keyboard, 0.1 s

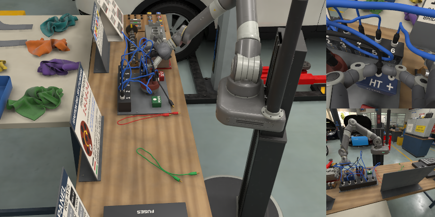R -75 1072 1832, -80 55 -23, -30 -3 95, 8, tips 0 -19 159, 30 95 176, 0 12 161, -30 94 176. Base. Camera 1171, 2 60 80, 100 -3 0

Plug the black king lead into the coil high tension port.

> f2 x8
